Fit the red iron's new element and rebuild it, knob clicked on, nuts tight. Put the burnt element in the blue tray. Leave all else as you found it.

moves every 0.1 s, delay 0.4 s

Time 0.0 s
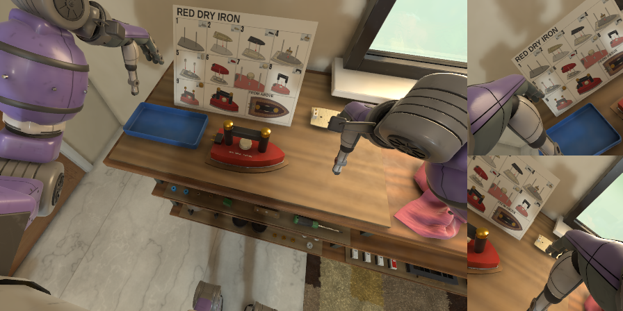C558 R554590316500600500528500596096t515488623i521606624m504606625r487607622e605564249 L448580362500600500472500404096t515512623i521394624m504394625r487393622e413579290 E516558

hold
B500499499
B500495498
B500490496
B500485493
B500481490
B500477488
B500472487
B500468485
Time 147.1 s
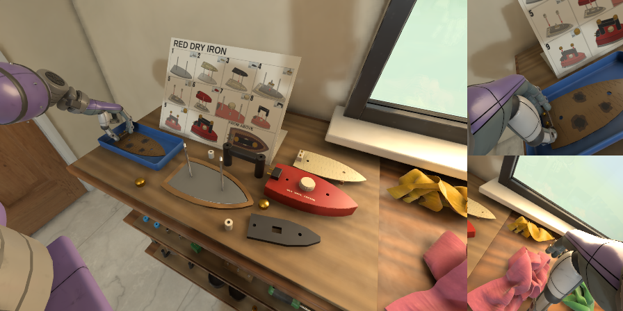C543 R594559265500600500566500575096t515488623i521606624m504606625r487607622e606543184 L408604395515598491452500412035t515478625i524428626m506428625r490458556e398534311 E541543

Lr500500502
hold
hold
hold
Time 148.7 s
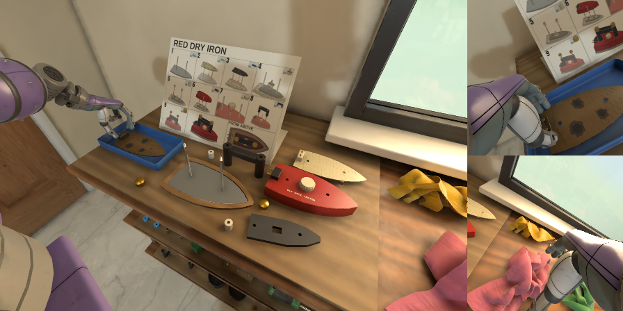C543 R594559265500600500566500575096t515488623i521606624m504606625r487607622e606543184 L410598394515598491452500413041t515481624i524425626m506425625r490460566e395534307 E541543

L540467483500500501500
L543469482500500501500
L544472481500500501500e500500501
L546475480
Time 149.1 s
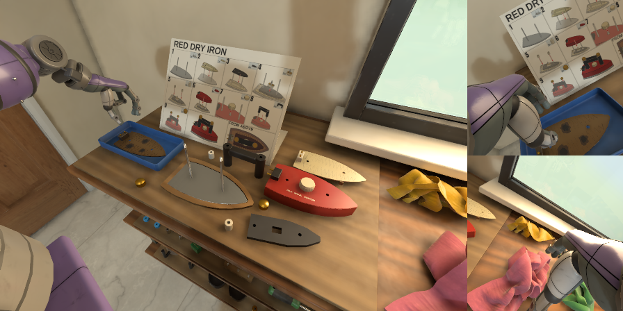C543 R594560265500600500566500575096t515488623i521606624m504606625r487607622e606543184 L423582388513599493452500412041t515481624i524425626m506425625r490460566e390533299 E541543

L543481482500500500500
L534494486
L523504490500500500500
L511506495
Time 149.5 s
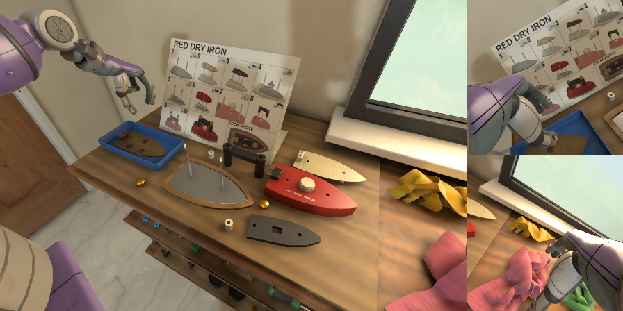C543 R594560265500600500566500575096t515488623i521606624m504606625r487607622e606543184 L440569380511599494452500412041t515481624i524425626m506425625r490460566e389531297 E541543

hold
hold
hold
B499498500
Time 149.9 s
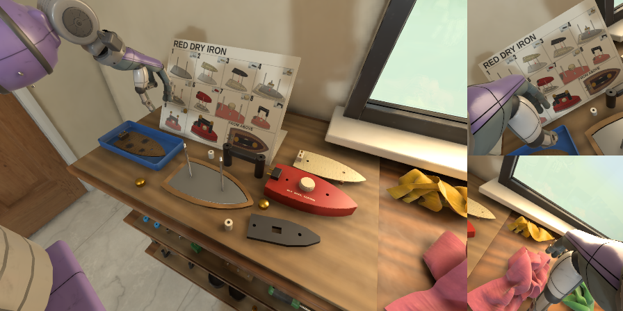C543 R594559265500600500566500575096t515488623i521606624m504606625r487607622e606543184 L454565374511599494452500412041t515481624i524425626m506425625r490460566e390530299 E541543

B497492500
B493483500
B490475500
B487470501
L501499499 B486468501
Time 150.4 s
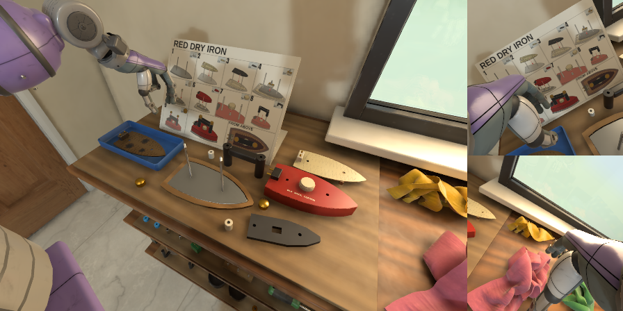C543 R594559265500600500566500575096t515488623i521606624m504606625r487607622e606543183 L455566374511599494452500412041t515481624i524425626m506425625r490460566e390530299 E541543

B487469500
B488472500
B491479500
B494487500
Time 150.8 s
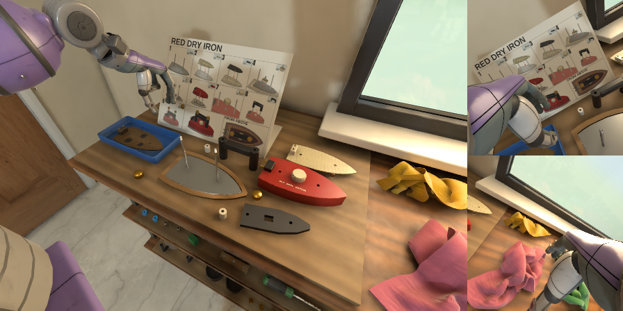C543 R594560265500600500566500575096t515488623i521606624m504606625r487607622e606543184 L455566374511599494452500412041t515481624i524425626m506425625r490460566e390530299 E541543

hold
hold
hold
hold
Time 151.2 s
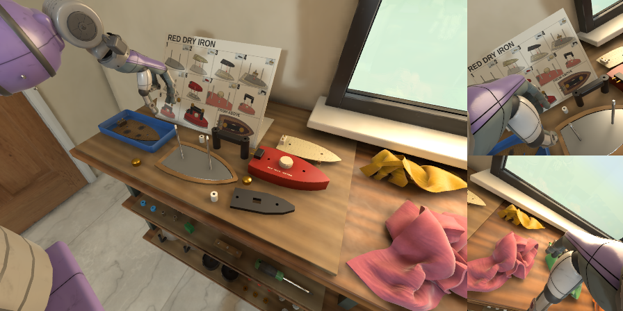C543 R594560265500600500566500575096t515488623i521606624m504606625r487607622e605543184 L455565374511599494452500412041t515481624i524425626m506425625r490460566e389530300 E541543

hold
hold
hold
L511488502
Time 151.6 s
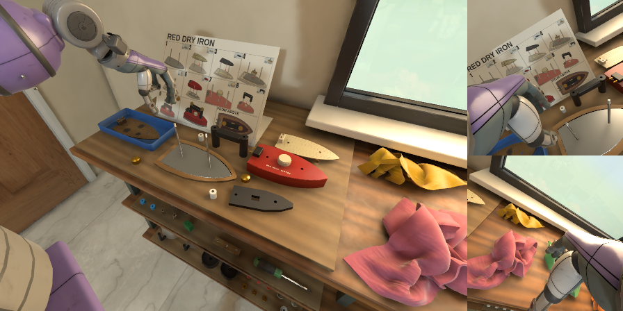C543 R594559265500600500566500575096t515488623i521606624m504606625r487607622e606543183 L455566374511599494452500412041t515481624i524425626m506425625r490460566e390530299 E541543

L524476504
L539476507
L549485508
L556492509
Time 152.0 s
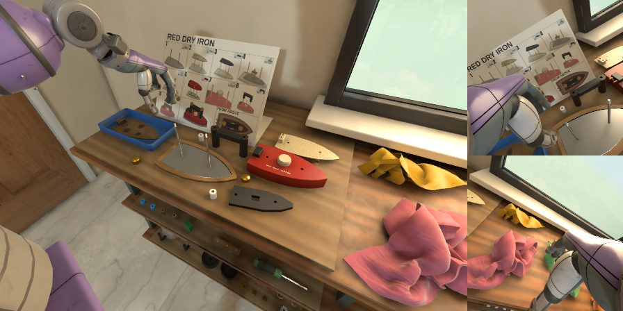C543 R594559265500600500566500575096t515488623i521606624m504606625r487607622e606543184 L455565374511599494452500412041t515481624i524425626m506425625r490460566e390530299 E541543

L555498510
L556502509
L555505509
L557508509
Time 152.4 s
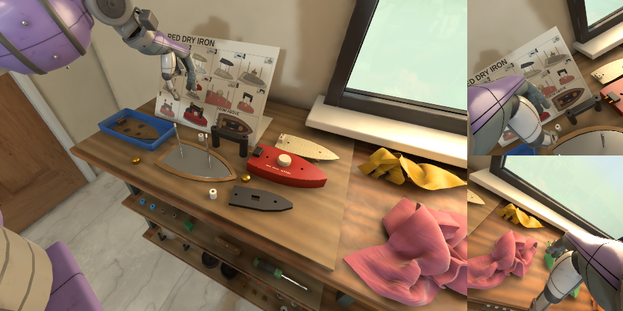C543 R594559265500600500566500575096t515488623i521606624m504606625r487607622e606543184 L472557376511599494452500412041t515481624i524425626m506425625r490460566e397528310 E541543

L555511509e540498525
L554515509e542498522
L552517509e543501519
L552522509e545504517
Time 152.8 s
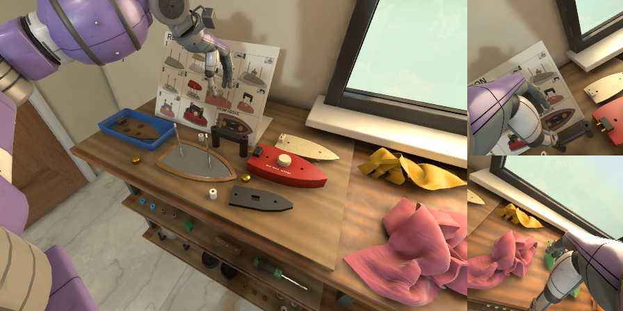C543 R594559265500600500566500575096t515488623i521606624m504606625r487607622e606543184 L495558380511599494452499412041t515481624i524425626m506425625r490460566e412528324 E541543

L550526509e545506514
L545531508
L541537507
L531546505
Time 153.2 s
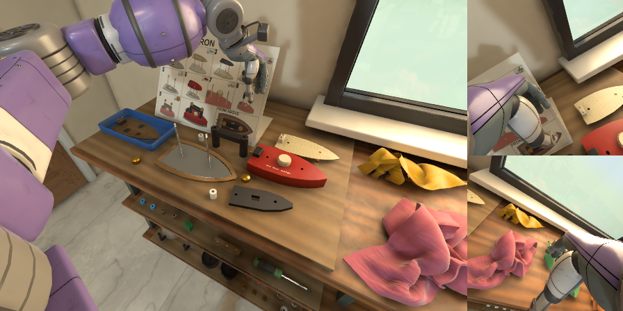C543 R594560265500600500566500575096t515488623i521606624m504606625r487607622e606543184 L518565383511599493452499412041t515481624i524425626m506425625r490460566e430528333 E541543

L520550504
L509545502
L502532501e505510500
L499518500
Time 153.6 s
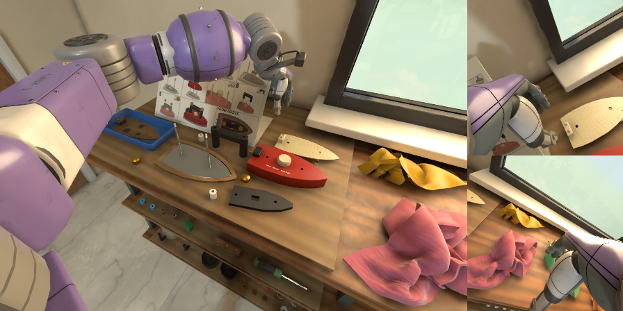C543 R594560265500600500566500575096t515488623i521606624m504606625r487607622e606543184 L536578386511599493452499412041t515481624i524425626m506425625r490460566e448531337 E541543

hold
hold
hold
hold
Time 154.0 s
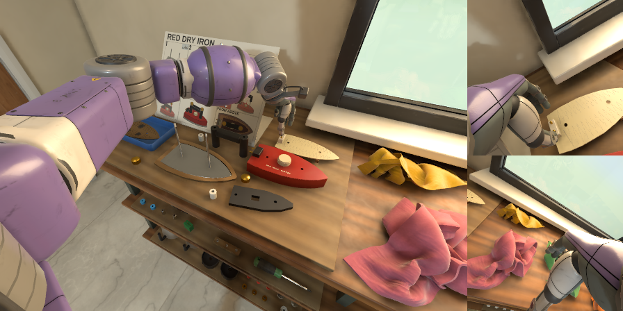C543 R594560265500600500566500575096t515488623i521606624m504606625r487607622e606543184 L540594387511599494452500412041t515481624i524425626m506425625r490460566e454538337 E541543

hold
L499501501
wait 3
L500510500
L499519500t500497500i500503500m500503500
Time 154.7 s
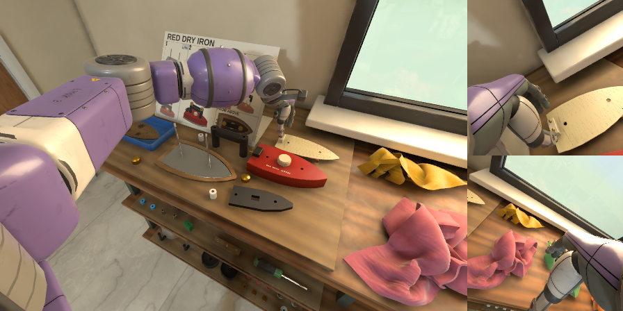C543 R594559265500600500566500575096t515488623i521606624m504606625r487607622e606543184 L539595387511599494452500412041t515481624i524425626m506425625r490460566e454538337 E541543

L500521500t500495500i500505500m500505500
L500515500t500495500i500505500
Lt500495500i500506500m500505500
L500503500t500496500i500506500m500505500
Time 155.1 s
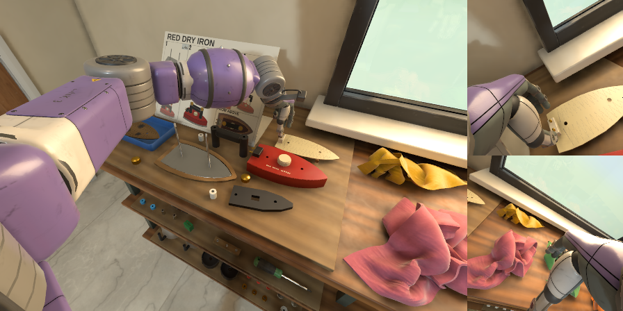C543 R594559265500600500566500575096t515488623i521606624m504606625r487607622e606543184 L539596387511599494452500412041t515481624i524425626m506425625r490460566e454539337 E541543

Lt500496500i500506500m500505500
Lt500497499i500502499m500501499
Lt501491498i500503499m500502499r500500499
Lt501486496i499505498m500504498r500500497
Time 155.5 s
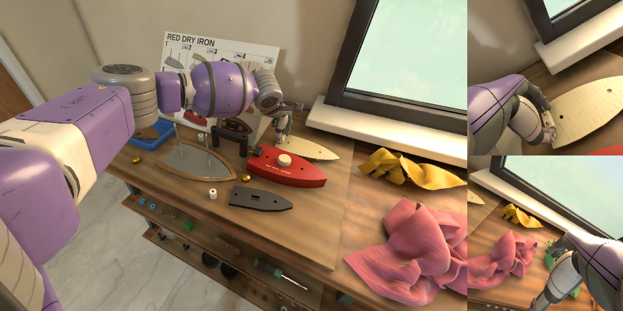C543 R594559265500600500566500575096t515488623i521606624m504606625r487607622e606543184 L539602387511599494452500412031t515476625i524430626m506430625r490460566e454542337 E541543

Lt501485496i499507498m500506498
Lt501485497i499508498m500507498r500500497
L500499500r500500497
L499496500499500498500
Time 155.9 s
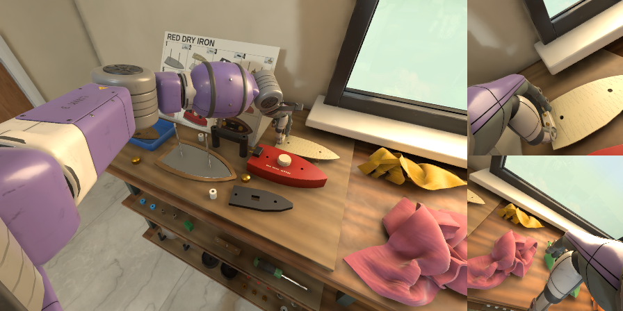C543 R594559265500600500566500575096t515488623i521606624m504606625r487607622e606543184 L539603387511599494452500412029t515476624i524432625m506432625r490460566e454542337 E541543

L499491500498500496500r500500497
L501480499498500496500
L503467497t502486496r500499497
L497456495
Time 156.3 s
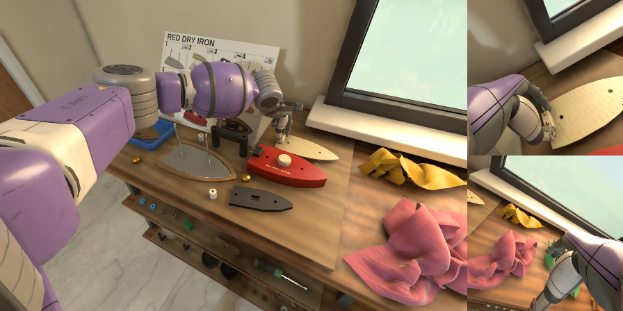C543 R594559265500600500566500575096t515488623i521606624m504606625r487607622e606543184 L539603387511599494452500412027t515474624i524432625m506432625r490460562e454542337 E541543

L487450492e481476500
L473453491r500499499
L462459491
L455467491
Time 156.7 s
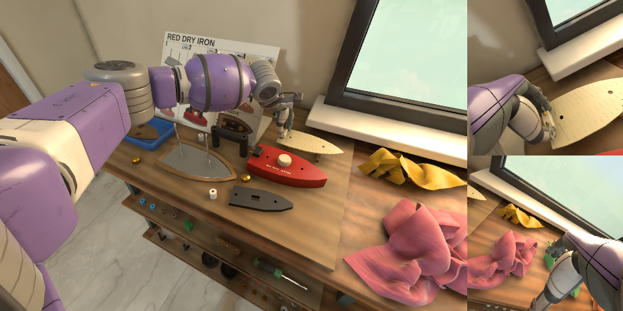C543 R594559265500600500566500575096t515488623i521606624m504606625r487607622e606543184 L540595386515598492452500412027t515474624i524432625m506432625r490460559e452540337 E541543

L451470491r500499499
L447475491
L446480492
L445483493
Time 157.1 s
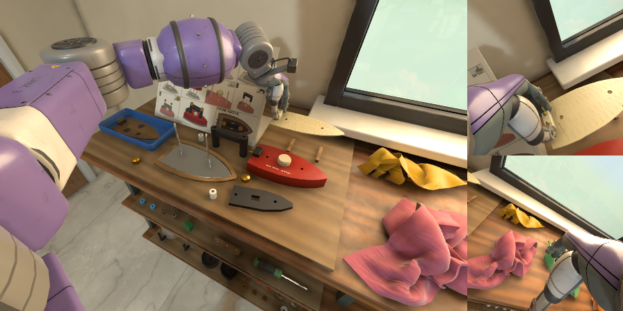C543 R594559265500600500566500575096t515488623i521606624m504606625r487607622e606543184 L530576383515599492452501412027t515474624i524432625m506432625r490458557e441532336 E541543

L444485493
L443488493
L442491493
L441494493
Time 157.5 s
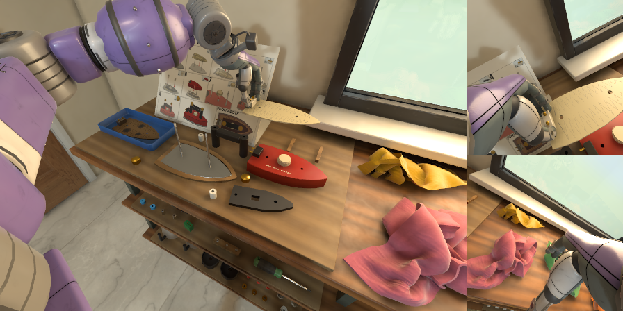C543 R594559265500600500566500575096t515488623i521606624m504606625r487607622e606543184 L509565380515599493452501412027t515474624i524432625m506432625r490457556e422529329 E541543

L442497493
L442502494499499500500e470503466
L446508495
L458515496
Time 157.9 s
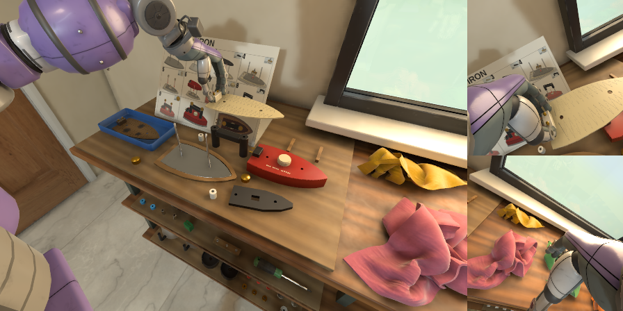C543 R594559265500600500566500575096t515488623i521606624m504606625r487607622e606543184 L485560377515599492452501412027t515474624i524432625m506432625r490457556e405528318 E541543

L474519497
L489514499
L496506500
hold
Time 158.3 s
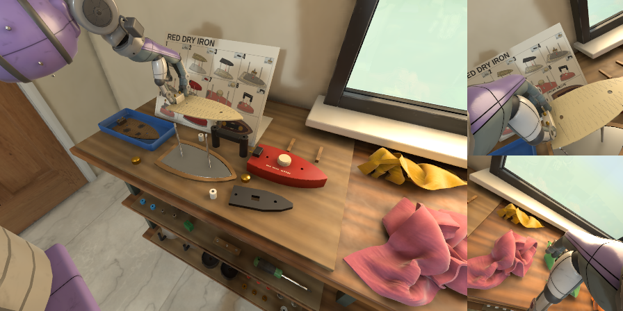C543 R594559265500600500566500575096t515488623i521606624m504606625r487607622e606543184 L462561375516598492453500412027t515474624i524432625m506432625r490457556e393529304 E541543

hold
L501507500502501505500
L502513500505501508500
L502513499504500506500
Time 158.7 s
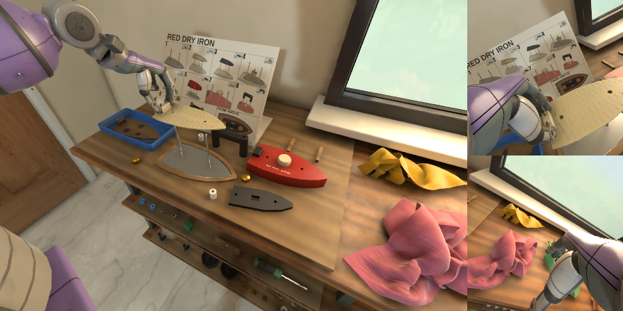C543 R594560265500600500566500575096t515488623i521606624m504606625r487607622e606543184 L455566374516598492453500412027t515474624i524432625m506432625r490457556e390529299 E541543

L501509499502500503500
L500506500
L500506500
L500506500
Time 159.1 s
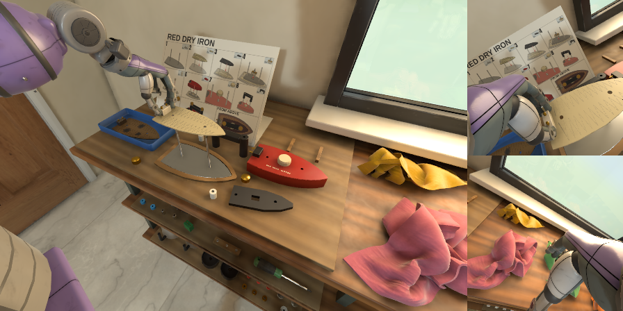C543 R594560265500600500566500575096t515488623i521606624m504606625r487607622e606543184 L455569374510599495452500412027t515474624i524432625m506432625r490457556e390529299 E541543

L500506500
L500506500
L500506500
L500504500
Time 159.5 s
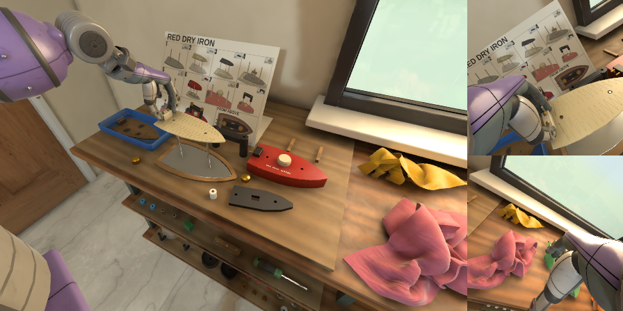C543 R594559265500600500566500575096t515488623i521606624m504606625r487607622e606543184 L455572374507600496452500412027t515474624i524432625m506432625r490457556e390529299 E541543

hold
L500500500
hold
hold
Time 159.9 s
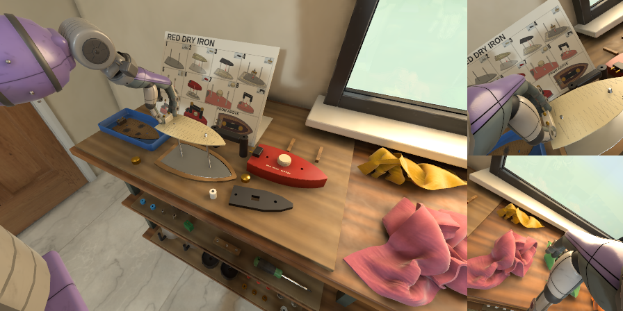C543 R594559265500600500566500575096t515488623i521606624m504606625r487607622e606543184 L455574374507600496452500412027t515474624i524432625m506432625r490457556e390529299 E541543

L500501500
L500502500
L500504500
L500504500
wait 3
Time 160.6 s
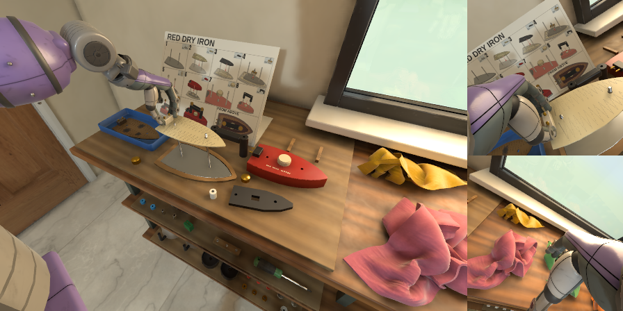C543 R594560265500600500566500575096t515488623i521606624m504606625r487607622e606543184 L455575374507600496452500412027t515474624i524432625m506432625r490457556e390529299 E541543

L499511500499499498500
L498523501498499496500
L499531501498500496500e500505501
L500533500
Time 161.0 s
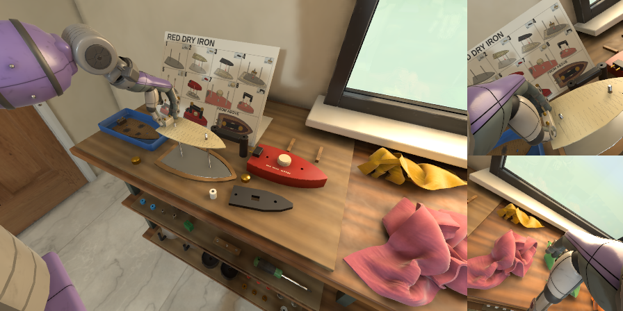C543 R594560265500600500566500575096t515488623i521606624m504606625r487607622e606543184 L455576374507600496452500412027t515474624i524432625m506432625r490457556e390528299 E541543

L500532500
L500533499
L500531500
L499527500
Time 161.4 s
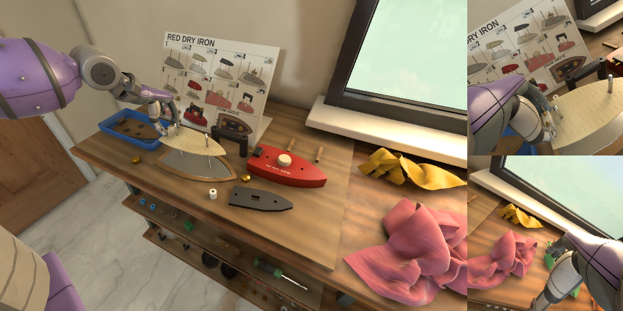C543 R594560265500600500566500575096t515488623i521606624m504606625r487607622e606543184 L455586374511599494453500412027t515474624i524432625m506432625r490457556e390529299 E541543

L499519500499500499500
L499512501499500498500t501489498i499506499m500505499
L499506501t500496499i500502499m500502499
Lt500501500i500499500m500499500
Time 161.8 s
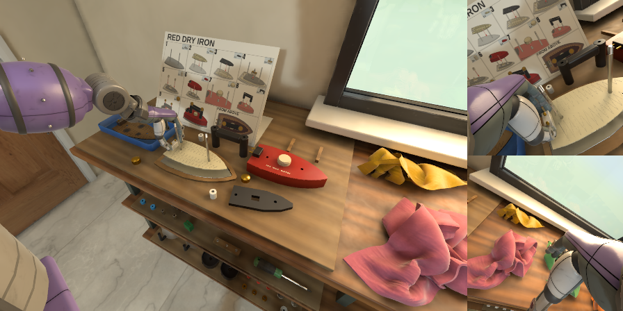C543 R594560265500600500566500575096t515488623i521606624m504606625r487607622e606543184 L455599374511599494453500412027t515474624i524432625m506432625r490457556e391530301 E541543

L500500500t500501500
Lt500502500i500498500m500498500
Lt500502500i500497500m500497500
Lt500506500i500494500m500494500r500501502
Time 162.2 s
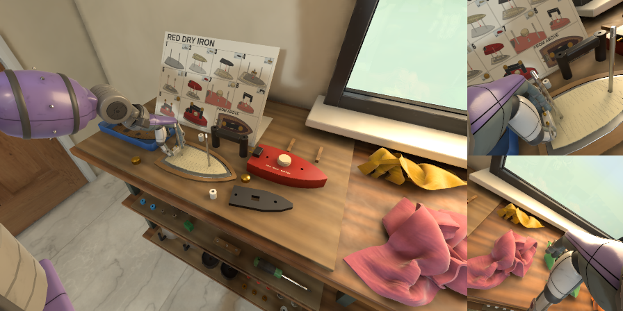C543 R594560265500600500566500575096t515488623i521606624m504606625r487607622e606543184 L455604374513599493452500412028t515475624i524432625m506432625r490457556e392530303 E541543

Lt500505500r500501505
Lr500501505
Lt500501500i499499500r500501506
Lr500501505
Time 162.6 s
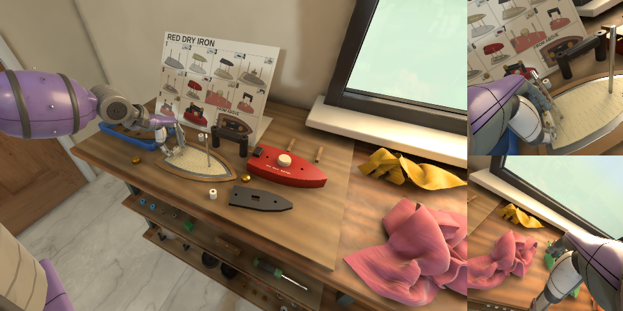C543 R594560265500600500566500575096t515488623i521606624m504606625r487607622e606543184 L455604374513599493452500412033t515478624i524429625m506429625r490457556e392530303 E541543

Lr500501504
hold
Lr500500501
Lr500500501
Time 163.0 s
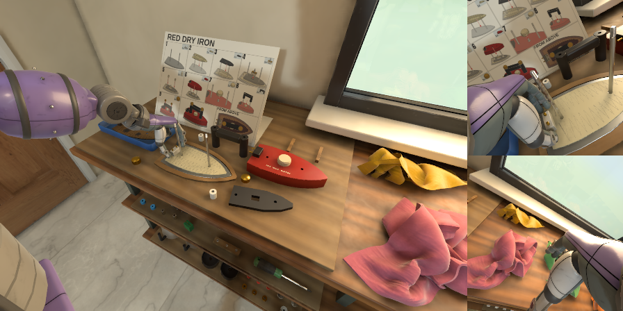C543 R594560265500600500566500575096t515488623i521606624m504606625r487607622e606543184 L455604374513599493452500412042t515482624i524425626m506425625r490459562e392530303 E541543

hold
hold
hold
L501500499
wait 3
L500481500t500505500i500495500m500494500
L501462499500499500500t500511500i500489500m500489500
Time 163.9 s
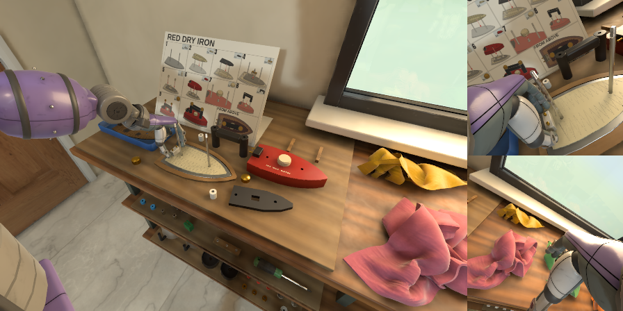C543 R594560265500600500566500575096t515488623i521606624m504606625r487607622e606543184 L455604374513599493452500412042t515482624i523425626m506425625r490460566e392530303 E541543

L507449495500497501500t500512500i500488500m500488500e493501489
L514448490500496502500
L523452485501496502500
L531460479501496502500
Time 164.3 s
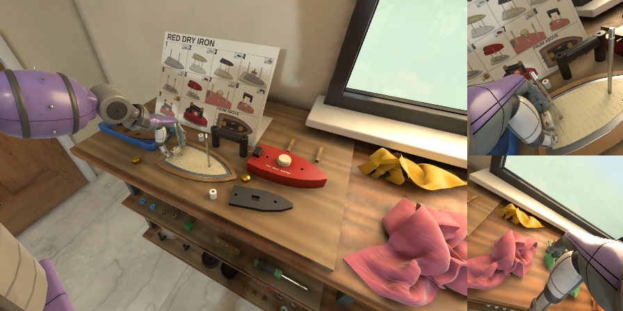C543 R594560265500600500566500575096t515488623i521606624m504606625r487607622e606543183 L455601374513599493452500412043t515482624i523424626m506424625r490460566e391530302 E541543

L539470473501496503500
L545478469501496503500
L547488468501496502500
L547496468500496502500
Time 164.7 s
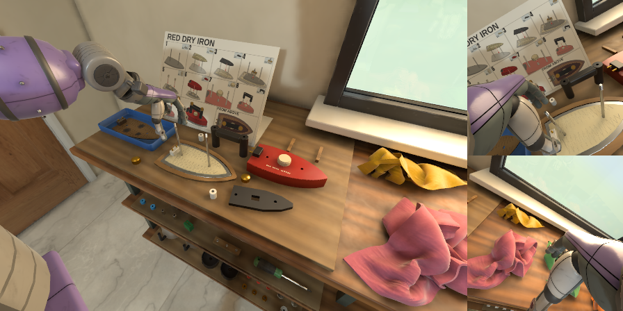C543 R594559265500600500566500575096t515488623i521606624m504606625r487607622e606543184 L460580370512599495457500410067t515494624i523412626m506412625r490460566e390529299 E541543

L549504467500496502500
L548510467501496502500
L546516468501496502500
L545521469501496502500e553504539
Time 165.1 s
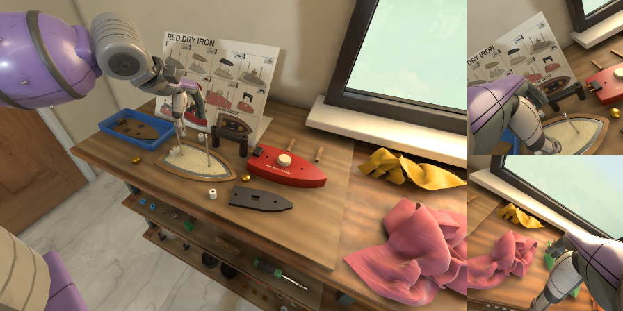C543 R594559265500600500566500575096t515488623i521606624m504606625r487607622e606543184 L477571359508600498463501407067t515494624i523412626m506412625r490460566e394528306 E541543

L541528472500496502500e554506534
L538534474501496502500e556512529
L531543478501495503500
L525546483501496502500
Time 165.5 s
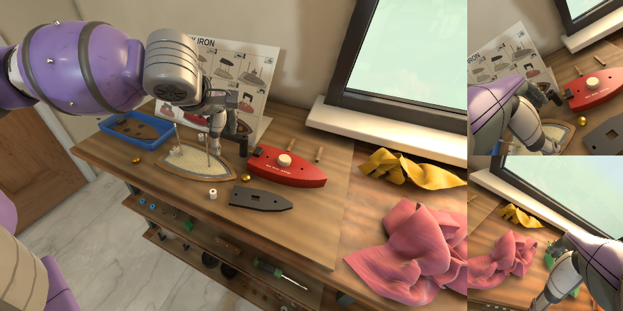C543 R594559265500600500566500575096t515488623i521606624m504606625r487607622e606543184 L496574345505600499468501405067t515494624i523412626m506412625r490460566e410530322 E541543

L514539490500497501500
L505527496500498501500
L501514498
hold
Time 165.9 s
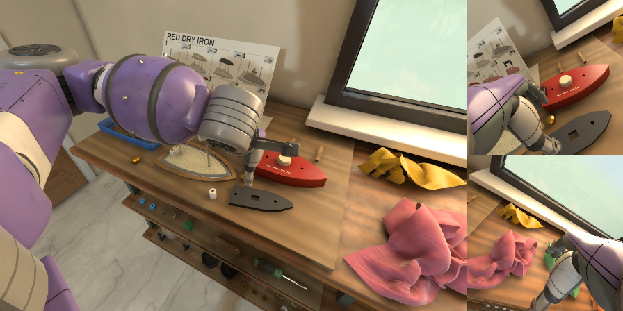C543 R594559265500600500566500575096t515488623i521606624m504606625r487607622e606543184 L511588334502600501474501403067t515494624i523412626m506412625r490460566e432535334 E541543

hold
hold
hold
hold
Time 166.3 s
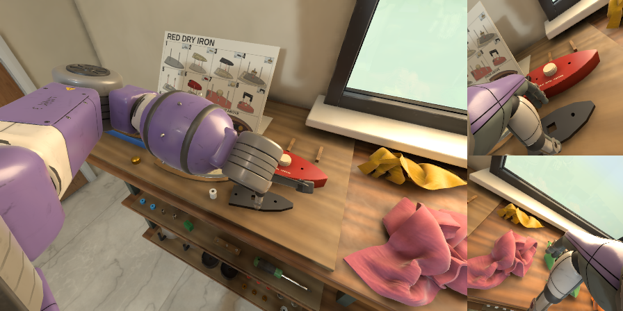C543 R594559265500600500566500575096t515488623i521606624m504606625r487607622e606543184 L515600331500600501477501403067t515494624i523412626m506412625r490460566e440542335 E541543

L500500501
hold
L499499501
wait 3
L500511500
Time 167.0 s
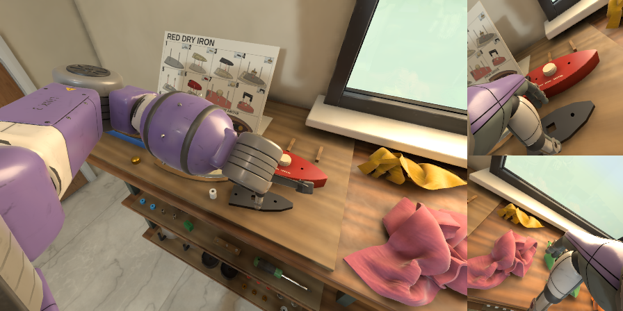C543 R594559265500600500566500575096t515488623i521606624m504606625r487607622e606543184 L515600331500600501477501403067t515494624i523412626m506412625r490460566e440542335 E541543

L499520499t500497500i500502500m500503500
L499522499t500494500i500504500m500505500
L499515500i500504500m500505500e501504499
L500508500t500495500i500504500m500505500e501500500
